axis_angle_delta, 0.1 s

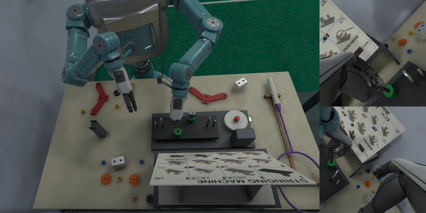R 556 -110 318, 0 0 -100, 100 0 0, 96, tips 15 -12 123, 21 106 124, 4 106 125. L 661 43 199, 0 0 -100, -92 38 0, 11, tips 15 -33 124, 24 -58 125, 7 -59 125. Base. Camera 990 -58 972, -47 6 -88, 29 95 -9

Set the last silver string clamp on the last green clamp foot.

right position: 0.0 0.0 0.0; rotation: 0.79 -0.48 0.38 0.1
left position: 1.9 0.2 -1.4; rotation: 0.04 -0.08 1.00 5.9; gripper: 0.0; thumb: 0.2 -1.8 -0.6; index: -0.2 1.1 -0.4; middle: -0.1 0.9 -0.4
base: 0.0 0.0 0.0
